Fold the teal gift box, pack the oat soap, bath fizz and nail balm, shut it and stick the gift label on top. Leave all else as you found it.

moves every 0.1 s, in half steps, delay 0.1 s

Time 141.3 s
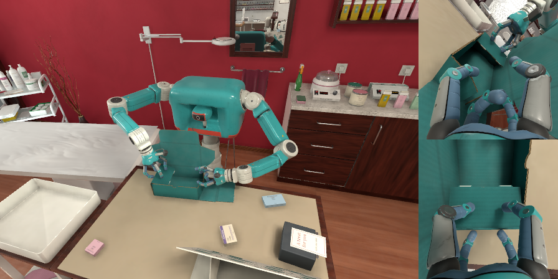C533 R430675448520598493420512441058t500461623i539500623m500532618r460500623e376613509 L482678442403520514480402503023t500554623i530500622m500517579r465500623e592668477

R506554511515500533500m500515507
R503568511515500525500m500517508
R496580513513500512500m500519509
R498502496501500499500 L497502494500500500500
R498498496503500497500 L497502494
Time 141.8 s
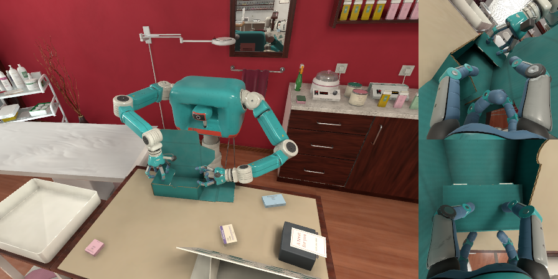C533 R431675448499600492419495441068t500461623i539500623m500542624r460500623e383610504 L482678442403520515480402502023t500554623i530500622m500517579r463500623e592668477

Rm500517507 Lr501500500
R501506501m500497499 Lr509500499
Rm500491497 Li501500500r512500498
Rt500501500i498500500m500500498r502500500 Lr511500498
Rt500514497i480500495m500494499r520500495 Li499500500
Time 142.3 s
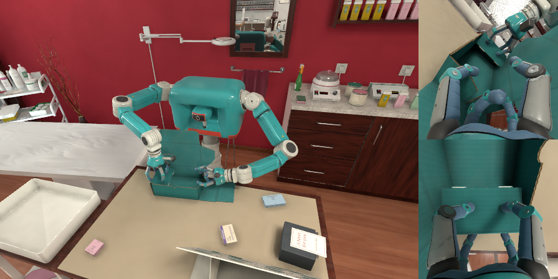C533 R431677447500600495419497441070t500461623i538500623m500545624r460500623e383611504 L482678442403520514480402503023t500554623i530500622m500517579r470500622e592668477

Rt500524492i466500487m500478496r534500487
Rt500520493i473500489m500478496r530500489
Rt500491503i513500505m500513501r492500503
Rt500479506i530500509m500511501r479500505
Ri533500508r476500505
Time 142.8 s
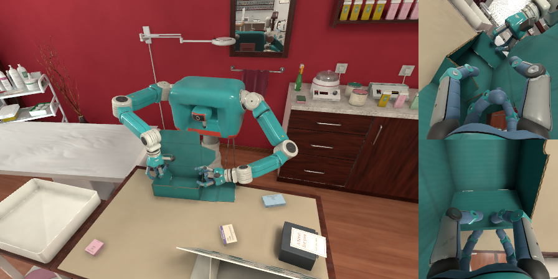C533 R431677447500600495419497441057t500469622i528500622m500539624r469500622e383611504 L482678442403520514480402503023t500554623i529500622m500517579r473500622e592668477

Ri514500502r482500502
Ri501500499r490500500
Rr501500499
R500498500498500496500r507500499
R499496501501498484500 L500506500
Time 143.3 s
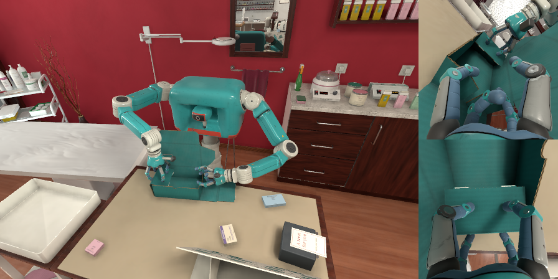C533 R431677447503600494419499441066t500460623i540500623m500540623r457500623e383611504 L482678442403520514480402503023t500554623i529500622m500517579r473500622e592668477

R496494504502498474500i499500500r505500500 L500508500
R495494506502498469500 L501510501
R499494504502498469500 L501512501
R503498503500498470500r502500500 L501514501
R504500501499498475500 L501514501i501500500
